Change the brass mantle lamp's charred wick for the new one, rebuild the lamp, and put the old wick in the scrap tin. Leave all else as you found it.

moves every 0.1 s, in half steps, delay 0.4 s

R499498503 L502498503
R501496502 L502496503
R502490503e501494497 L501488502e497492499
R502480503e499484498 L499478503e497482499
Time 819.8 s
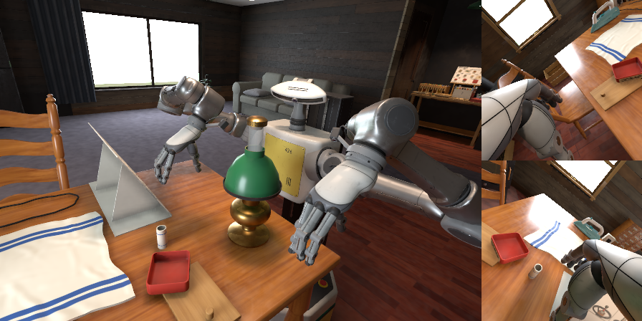C524 R459592426500600500421500439104t509490633i525612635m507613635r489613631e433554515 L540579345500600500579500561104t509510633i525388635m506387635r489387631e632580365

R500470504e499474498 L500470504e497472499
R499464503e499466498 L500464504e499466498
R499456503e501460497 L502456503e497460499
R501448502e501456497 L501446502e495454499
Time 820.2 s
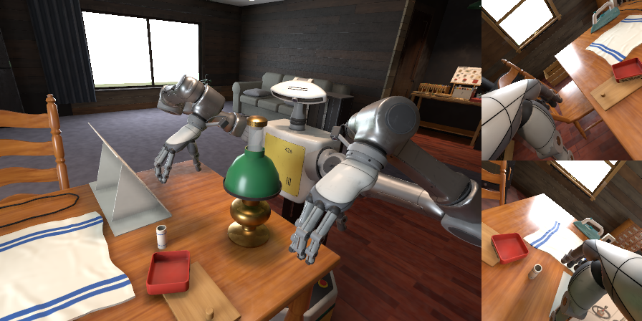C524 R459591426500600500421500439104t509490633i525612635m507613635r489613631e433553514 L540579345500600500579500561104t509510633i525388635m506387635r489387631e632579365

R502446503e501456497 L501444502e495452499
R502452503e501456497 L502450503e497456499
R500456504e499460498 L502456503e499460498
R499454503e499458498 L502454503e497458499
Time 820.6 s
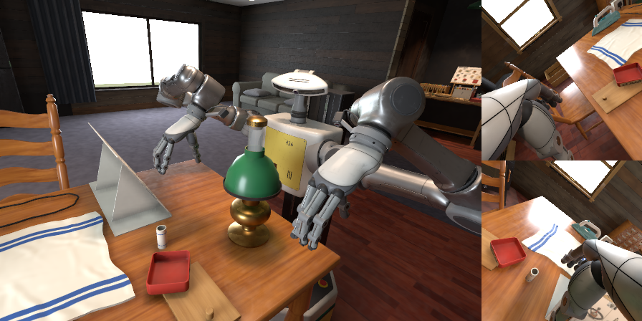C524 R459582426500600500421500439104t509490633i525612635m507613635r489613631e433546515 L540570345500600500579500561104t509510633i525388635m506387635r489387631e632572365

R499452503e501456497 L499452503e496456498
R501456502e501458497 L500456504e497458499
R502460503e499462498 L500458504e499462498
R502456503e499460498 L502456503e497460499
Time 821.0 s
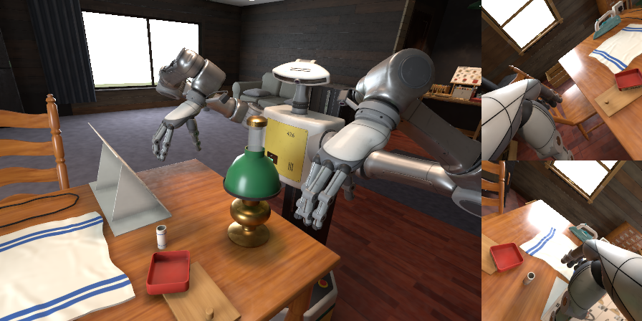C524 R459572426500600500421500439104t509490633i525612635m507613635r489613631e433536515 L540560345500600500579500561104t509510633i525388635m506387635r489387631e632562365

R500456504e499460498 L501456502e497460499
R499458503e499462498 L502458503e497460499
R499460503e499462498 L502458503e497462499
R501456502e501460497 L500454504e496460498
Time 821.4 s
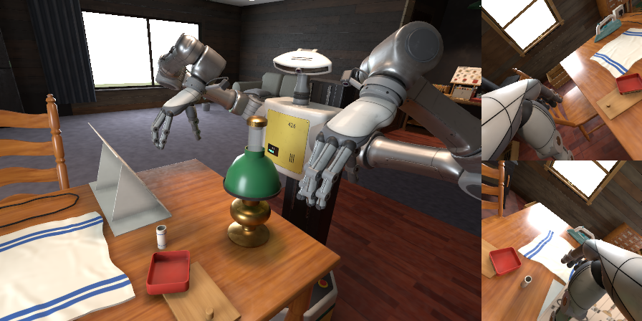C524 R459563426500600500421500439104t509490633i525612635m507613635r489613631e434527515 L540551345500600500579500561104t509510633i525388635m506387635r489387631e632553365

R502456503e501460497 L500456504e496460498
R502458503e499462498 L502458503e497460499
R500460504e499464498 L502460503e499462498
R499458503e499462498 L501456502e496462498
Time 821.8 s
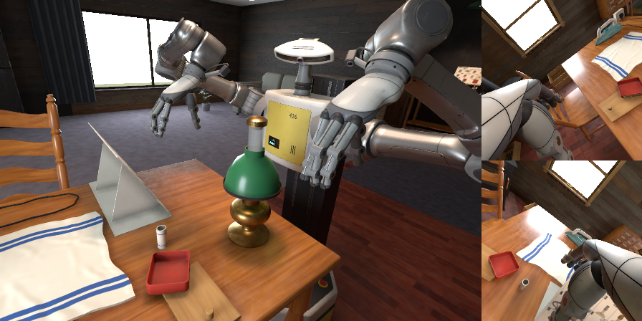C524 R459555426500600500421500439104t509490633i525612635m507613635r489613631e433519515 L540542345500600500579500561104t509510633i525388635m506387635r489387631e632544365

R499456503e499460498 L499454503e496460498
R500456504e499460498 L500456504e497460499
R502458503e499462498 L502458503e499460498
R502456503e501462497 L502458503e497460499
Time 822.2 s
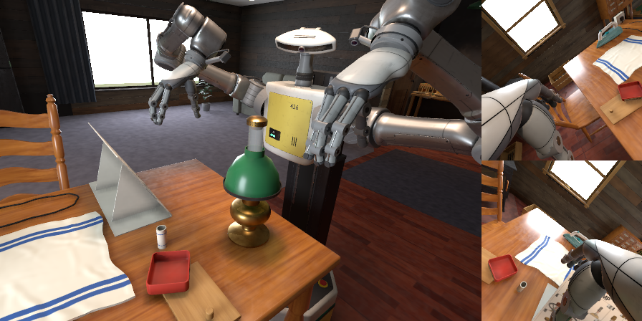C524 R459546426500600500421500439104t509490633i525612635m507613635r489613631e433510515 L540534345500600500579500561104t509510633i525388635m506387635r489387631e632536365

R502462503e500464496 L502460503e497464499
R500460504e499464498 L502460503e496464498
R499458503e499462498 L500458504e496462498
R499456503e501460497 L500456504e496460498
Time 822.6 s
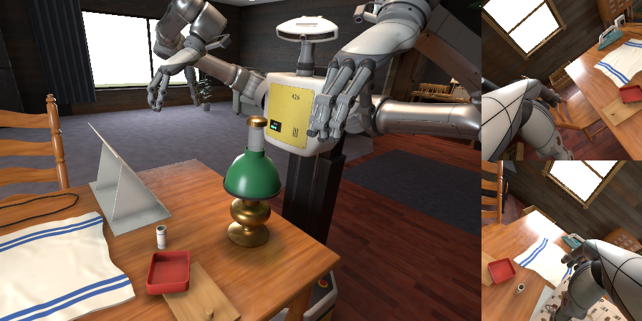C524 R459537426500600500421500439104t509490633i525612635m507613635r489613631e433501515 L540525345500600500579500561104t509510633i525388635m506387635r489387631e632527365

R502462503e498464497 L502460503e499464498
R502470503e496468498 L502470503e501470497
R502480503e498478497 L502480503e499480498
R499490503 L500490504
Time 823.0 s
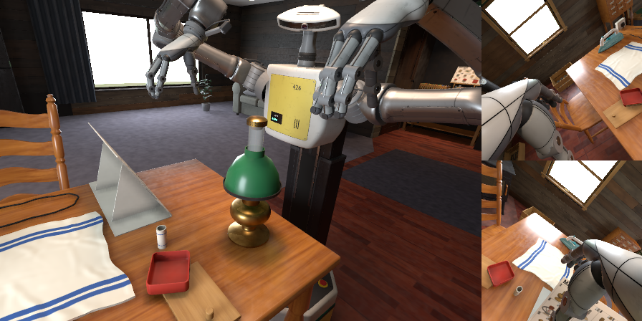C524 R459529426500600500421500439104t509490633i525612635m507613635r489613631e433493515 L539517345500600500579500561104t509510633i525388635m506387635r489387631e632519365

hold
hold
hold
hold
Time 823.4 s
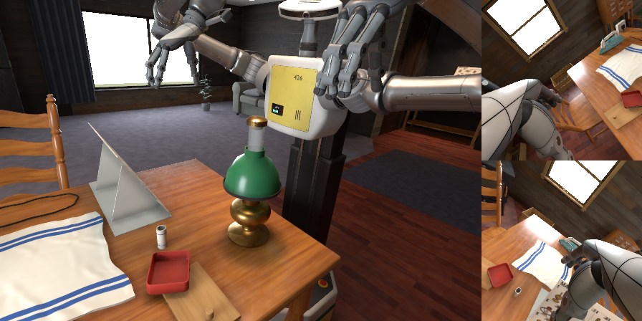C524 R459524426500600500421500439104t509490633i525612635m507613635r489613631e433486514 L540511345500600500579500561104t509510633i525388635m506387635r489387631e632512365

hold
R505500504499500498500
R510504506498500492500
R519508505498500485500e495508503
R529512506498500476500e494510506
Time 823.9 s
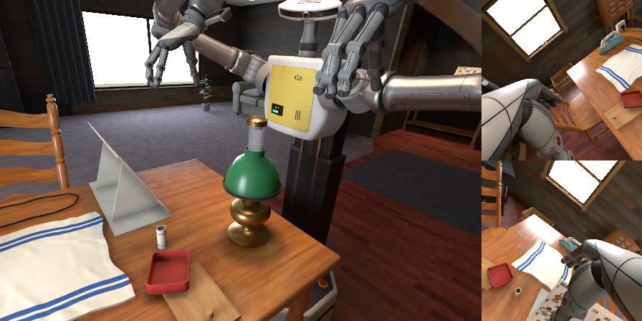C524 R459524426500600500421500439104t509490633i525612635m507613635r489613631e433486515 L539511345500600500579500561104t509510633i525388635m506387635r489387631e632512365

R541514507495500468500e492514509
R549516509495500459500e488522511
R556512509495502452500e487522514
R566506510495506443500e486528515
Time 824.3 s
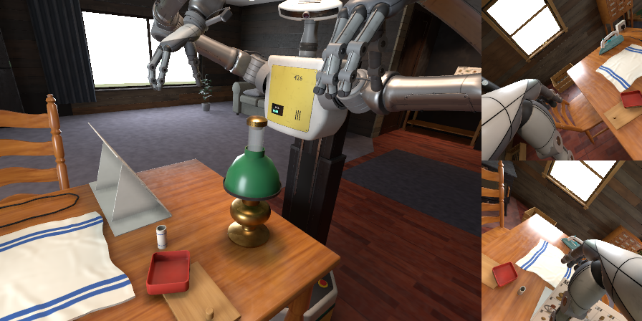C524 R461525426505600499421504439104t509490633i525612635m507613635r489613631e433487515 L539511345500600500579500561104t509510633i525388635m506387635r489387631e632512365

R573498511494510434500e484532521
R576484512496514426500e482538524
R572466509497518419500e483540526
R566448506499524410500e483540531
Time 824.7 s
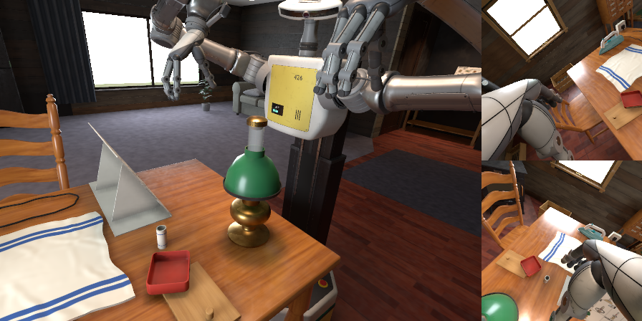C524 R470528427528596497423520439104t509490633i525612635m507613635r489613631e431490518 L540511345500600500579500561104t509510633i525388635m506387635r489387631e632512365

R552432502504530403500e483546531
R530414496508536398500e482552533
R505402488514540393500e483554535
R472398479518546388500e485554541
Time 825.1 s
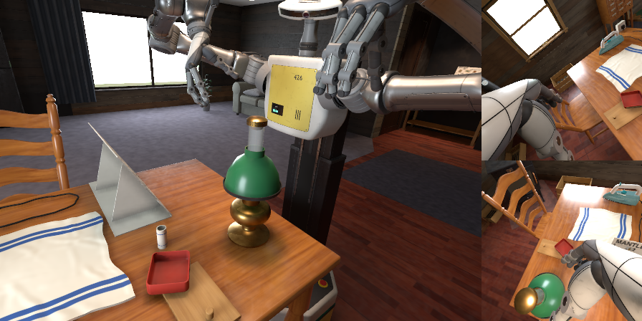C524 R487526428568573491436553444104t509490633i525612635m506613635r489613631e427496522 L539511345500600500579500561104t509510633i525388635m506387635r489387631e632512365

R436402472523550383500e489550541
R399412466530552379500e489550545
R370428467535552376500e491554544
R354442471535550373500e493554543
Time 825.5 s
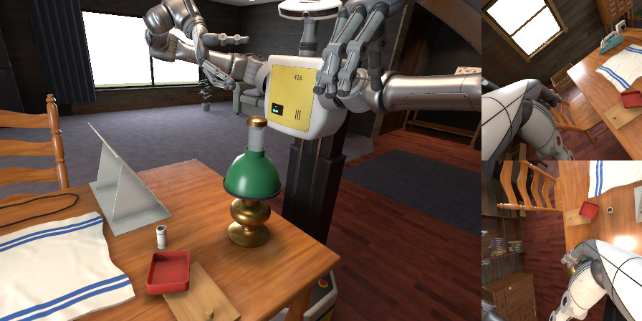C524 R497506426595507470481590461104t509490633i525612635m506613635r489613631e424504529 L539511345500600500579500561104t509510633i525388635m506387635r489387631e632512365

R357454483535546373500e496548541
R371468496536540375500e499544538
R389488508540534378500e498544536
R408516516544528380500e499542535
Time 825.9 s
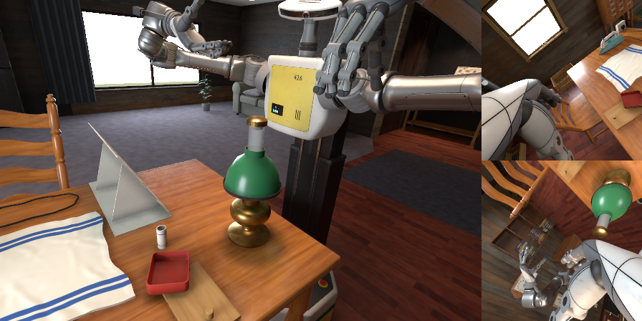C524 R478485417557450435547585477104t509490633i525612635m506613635r489613631e422513538 L539511345500600500579500561104t509510633i525388635m506387635r489387631e632512365

R427548521549522384500 L502498503
R447578528556520389500e503532533
R455590538561524393500e504520535
R463592549564528403500e505506532
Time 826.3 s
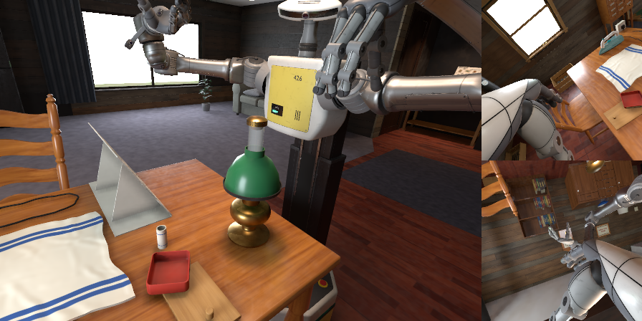C524 R447478413488454412593526473104t509490633i525612635m506613635r489613631e421520547 L539511345500600500579500561104t509510633i525388635m506387635r489387631e632512365

R467582563561532414500e503494533
R473570573558534425500e507480535
R479560579555534436500e506476531
R490548582552534442500e506476522
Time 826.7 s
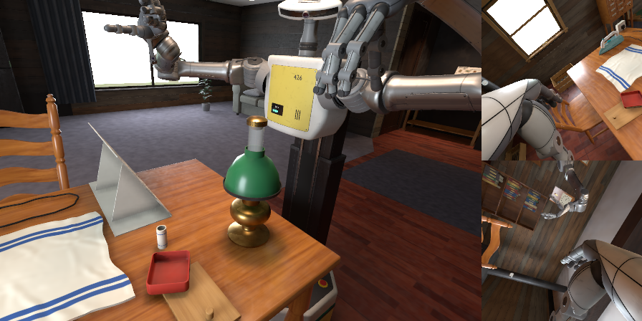C524 R433495417459515410583466456104t509490633i525612635m506613635r489613631e422525554 L539511345500600500579500561104t509510633i525388635m506387635r489387631e632512365

R500544583549532449500e506480518
R506538582546530455500e506480518
R509530580543528462500e505484516
R513522575538526469500e504484511
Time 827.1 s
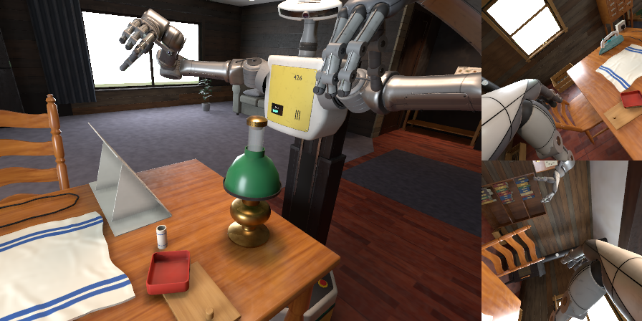C524 R427513432465571438546455423104t509490633i525612635m506613635r489613631e423523562 L540511345500600500579500561104t509510633i525388635m506387635r489387631e632512365

R514518568533522474500e504484511
R513514559529518479500e503488510
R513508550523516484500e502492503
R510504538517512490500e501494502
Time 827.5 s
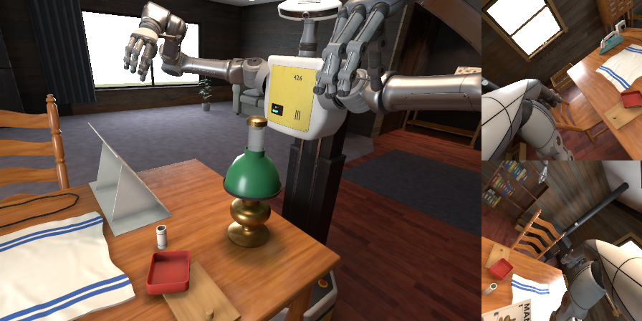C524 R428523450483594472514474404104t509490633i525612635m506613635r489613631e425519567 L539511345500600500579500561104t509510633i525388635m506387635r489387631e632512365

R509502527512508493500e501494502
R505500516509504495500e499498498
R502498508
hold
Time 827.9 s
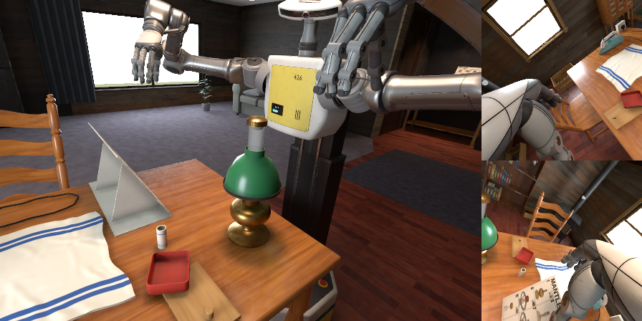C524 R431527464497600494497494400104t509490633i525612635m506613635r489613631e426517571 L539511345500600500579500561104t509510633i525388635m506387635r489387631e632512365

hold
hold
hold
hold
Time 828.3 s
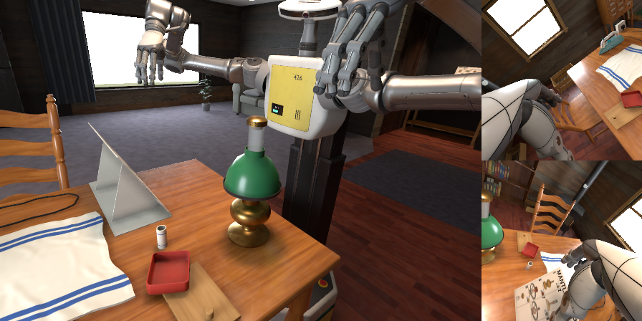C524 R432527467500600500493500400104t509490633i525612635m506613635r489613631e426516571 L539511345500600500579500561104t509510633i525388635m506387635r489387631e632512365

R500498504
R501498506
hold
R502498503
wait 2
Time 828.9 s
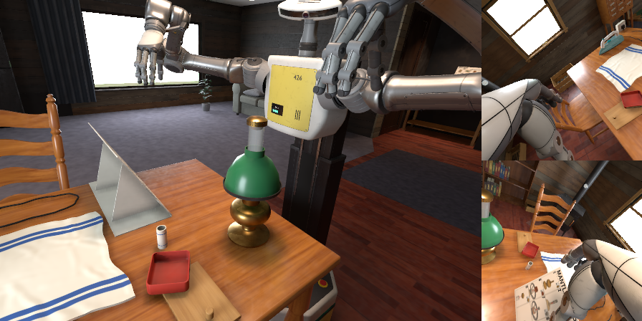C524 R432527468500600500493500400104t509490633i525612635m506613635r489613631e426516571 L539511345500600500579500561104t509510633i525388635m506387635r489387631e632512365

B498502500
B491510500
B481520500
B471530499
B464537499
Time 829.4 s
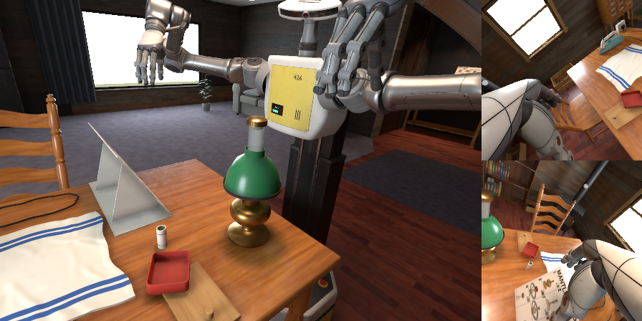C524 R432527468500600500493500400104t509490633i525612635m506613635r489613631e426516571 L539511345500600500579500561104t509510633i525388635m506387635r489387631e632512365

B459543500
B457545500
B457545499
B460542499
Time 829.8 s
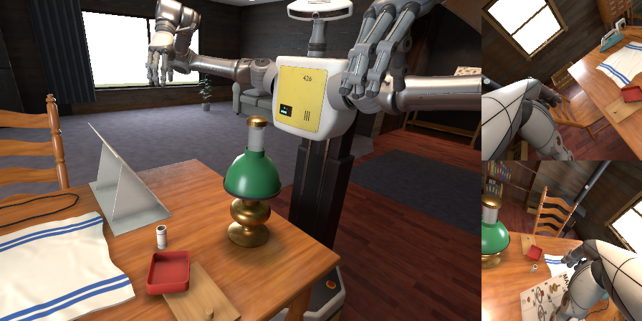C524 R444527467501600500493500400104t509490633i525612635m506613635r489613631e436516570 L551511343500600500579500561104t509510633i525388635m506387635r489387631e643512364

B466536500
B473528500
B483518500
hold
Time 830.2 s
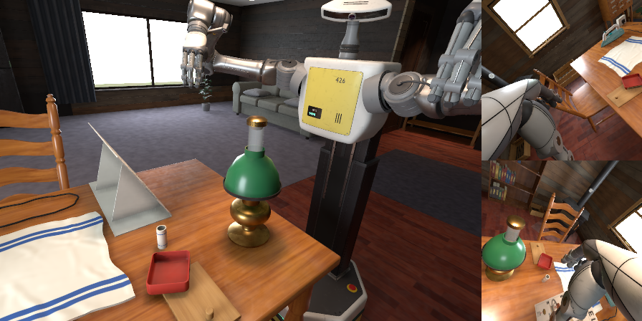C524 R467527463500600500493500400104t509490633i525612635m506613635r489613631e461516566 L574511339500600500580500561104t509510633i525388635m506387635r489387631e667512360

hold
hold
hold
hold
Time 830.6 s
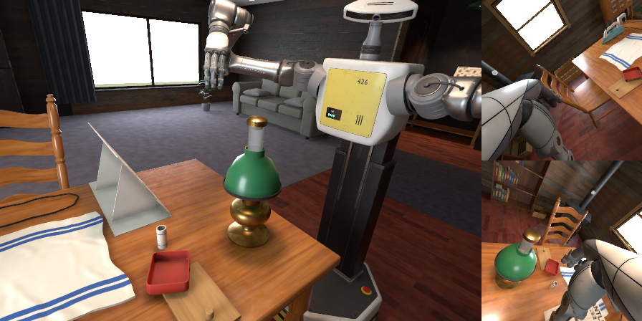C524 R485527460500600500493500400104t509490633i525612635m506613635r489613631e478516564 L592511336499600500580500561104t509510633i525388635m506387635r489387631e683512357

hold
hold
hold
hold
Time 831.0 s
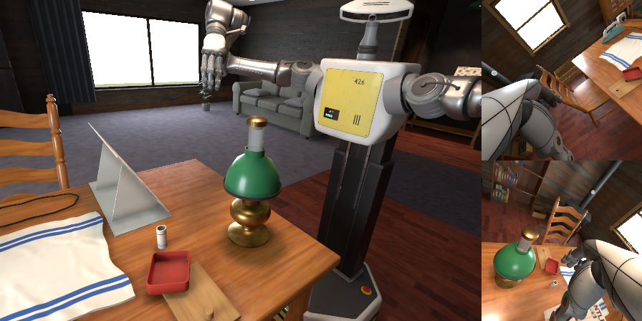C524 R483528460501600500493500400104t509490633i525612635m506613635r489613631e478516564 L589511337500600500580500560104t509510633i525388635m506387635r489387631e683512357

hold
hold
E490501
E465504
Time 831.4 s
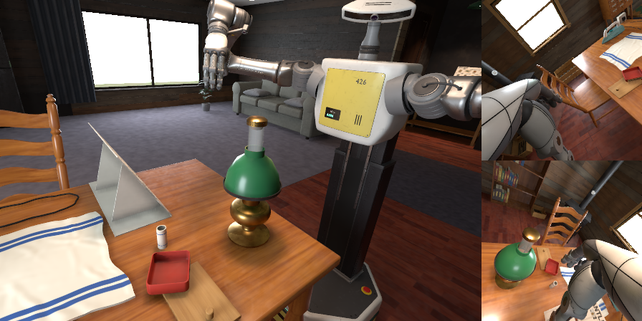C524 R484527460500600500493500400104t509490633i525612635m506613635r489613631e478516564 L591511337500600500580500561104t509510633i525388635m506387635r489387631e684512357

E436507
E415509
E416509
E439507
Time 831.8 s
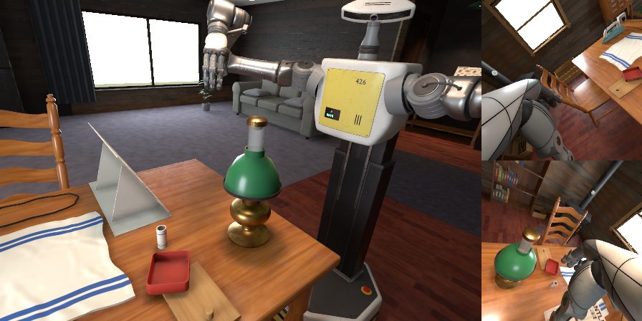C524 R484527460500600500493500400104t509490633i525612635m506613635r489613631e478516564 L591511337500600500580500561104t509510633i525388635m506387635r489387631e684512357

hold
hold
hold
hold
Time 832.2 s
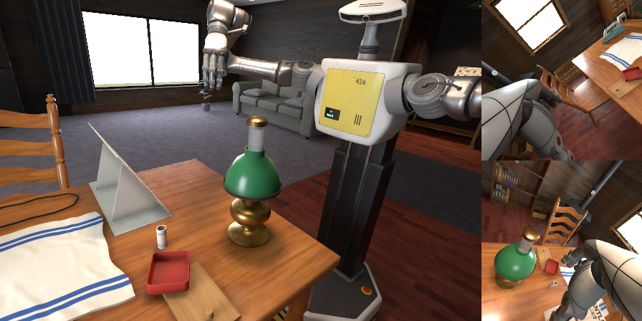C524 R484527460500600500493500400104t509490633i525612635m506613635r489613631e478516564 L591511337500600500580500561104t509510633i525388635m506387635r489387631e684512357

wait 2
L492500514500502500500
L480502527500504500500
L464506546500508500500
L451508561500510500500
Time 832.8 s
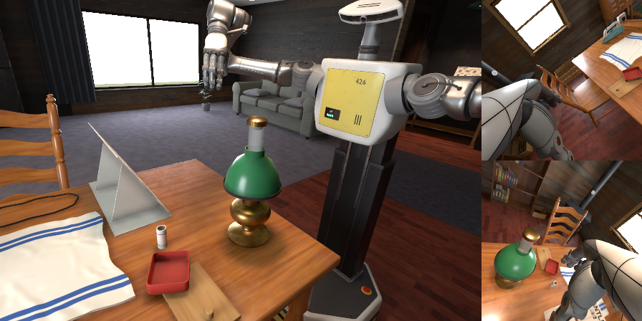C524 R484527460500600500493500400104t509490633i525612635m506613635r489613631e478516564 L591511337500600500580500561104t509510633i525388635m506387635r489387631e684512357

L439510574500516500500
L431510581499520502500
L427512583500522503500
L428512586502524501500
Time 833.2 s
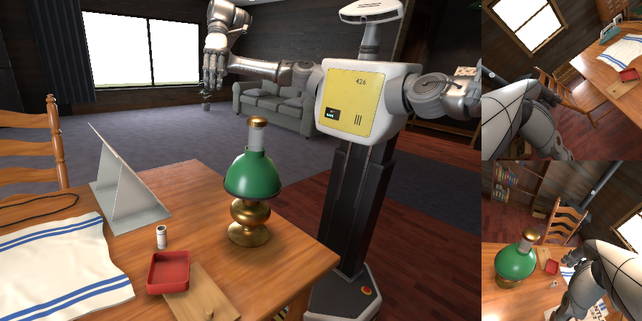C524 R484527460500600500493500400104t509490633i525612635m506613635r489613631e478516564 L586512341500600500581500558104t509510633i525388635m506387635r489387631e681511356

L428512586502526501500
L428512586502528501500
L428512586502528501500
L428512586502528501500
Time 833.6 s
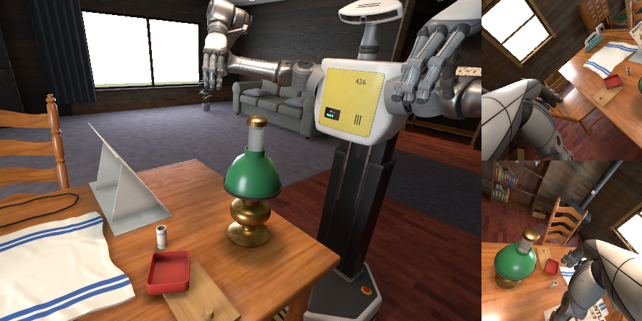C524 R484527460500600501493501400104t509490633i525612635m506613635r489613631e478516564 L572515357500600499588500547104t509510633i525388635m506387635r489387631e666513350

L428512586502530501500
L429512584502530501500e393518508
L429512584500528503500e393522514
L429512584500528503500
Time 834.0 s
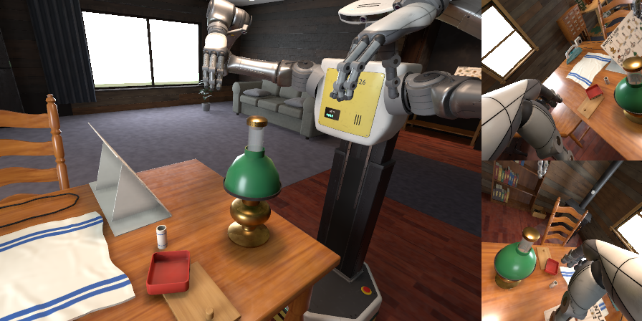C524 R484527460500600501493501400104t509490633i525612635m506613635r489613631e478516564 L556517374500600500595500530104t509510633i525388635m506387635r489387631e646516346

L429512584502526501500
L429514584502524501500
L430518583500522503500
L432522579500520503500
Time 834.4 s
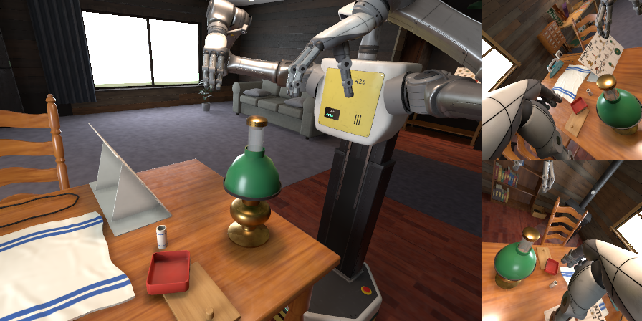C524 R484527460500600500493500400104t509490633i525612635m506613635r489613631e478516564 L541520391501600500600499509104t509510633i525388635m506387635r489387631e624519347

L442530569500516503500
L456534554500514503500
L471534533502508501500
L487530515502504501500
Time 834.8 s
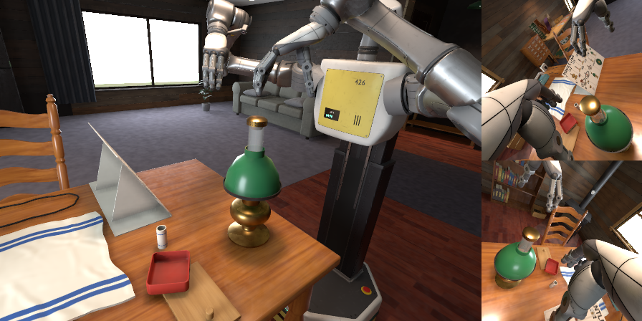C524 R484527460500600500493500400104t509490633i525612635m506613635r489613631e478516564 L525523408501600500600499491104t509510633i525388635m506387635r489387631e603520353

L499518504
hold
hold
hold
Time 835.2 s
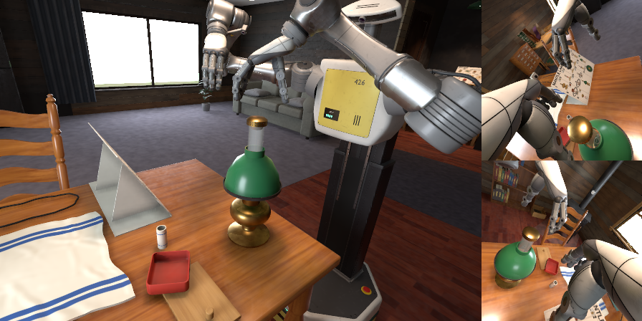C524 R483527460500600500493500400104t509490633i525612635m506613635r489613631e478516564 L514530420501600499598499482104t509510633i525388635m506387635r489387631e591524359

L503498500
hold
L506496499
hold
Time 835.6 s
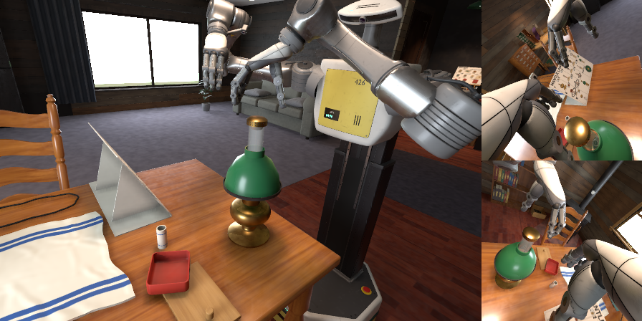C524 R484527460500600500493500400104t509490633i525612635m506613635r489613631e478516564 L514533421500600500598500481104t509510633i525388635m506387635r489387631e591526359

hold
hold
L503504502t500498500i500502500m500502500r500502500
L502510504t501495501i500505501m500505500r500505500
L501512506500502500500t501492500i500508500m500508500r500508500
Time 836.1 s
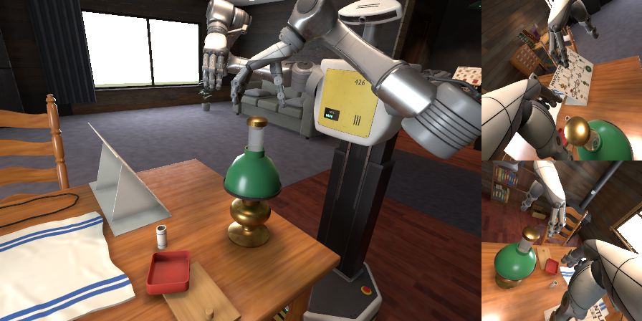C524 R484527460500600500493500400104t509490633i525612635m506613635r489613631e478516564 L514532421500600500598500481104t509510633i525388635m506387635r489387631e591526359

L502512504t501491500i500509500m500510500r500510500
L503514502t502490500i500510500m500511500r500511500
L503514500t502490500i500510500m500511500r500511500
L503512500t501495500i500505500m500505500r500505500
L503514500t501495500i500504500m500505500r500505500
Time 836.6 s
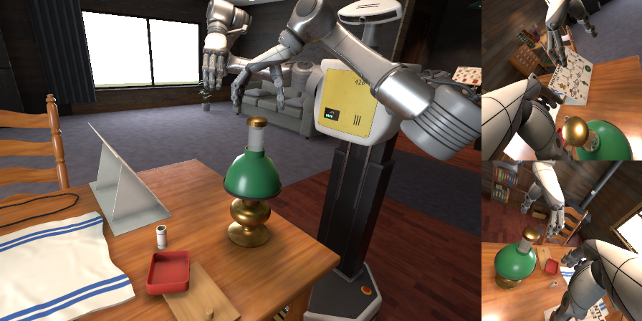C524 R483527460500600500493500400104t509490633i525612635m506613635r489613631e478516564 L514534422500600500598500480095t510505634i525393636m506392635r489392631e591527359

L504514501i500501500m500501500
L504514501t500489500i500506500m500503500
L503514500t500499500i500502500
L503514500t500493500i500504500m500503500
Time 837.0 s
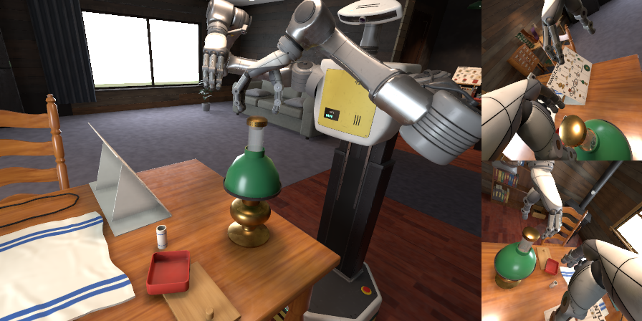C524 R483527460500600500493500400104t509490633i525612635m506613635r489613631e478516564 L513537422500600500598500480073t511494634i525405636m506405635r489404631e591529359

L503514500t499504500i500499500m500501500
L503514500
L503514500
L504512501t500498500i500502500m500502500r500502500
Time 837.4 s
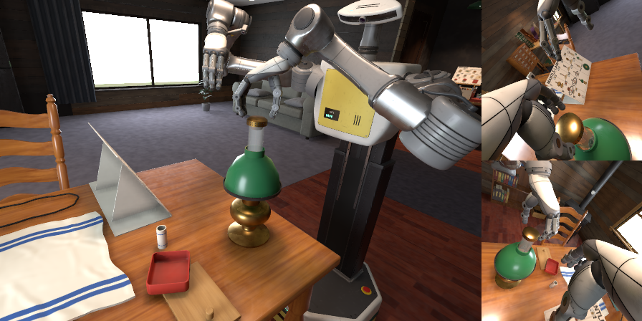C524 R483527460500600500493500400104t509490633i525612635m506613635r489613631e478516564 L514540422500600500598500480061t513486634i525410636m506408635r489408631e592532359

L504506501t501493500i500506500m500505500r500505500
Lt502490500i500509500m500509500r500508500
Lt501491500i500506500m500506500r500510500
Lt500494500i500503500m500501500r500506500
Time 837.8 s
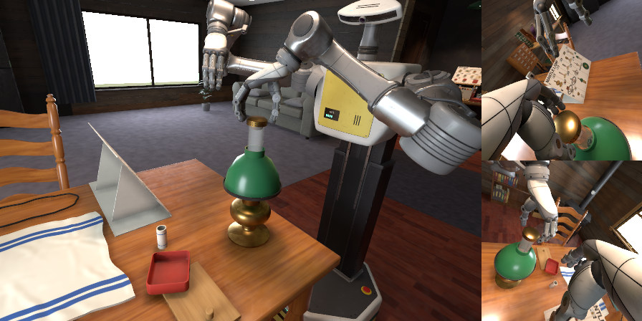C524 R483527460500600500493500400104t509490633i525612635m506613635r489613631e478516564 L513544422500600500598500480064t512489634i525409636m506409635r489408631e592534359

Lt501484498i499507499m500503499r500502500
L503496500t502475495i499513498m500506498
L503482500t501476495m500507498
R504498498t500502500i500498500m500498500r500498500 L504464498t502474494i499517497m500511498r500502500
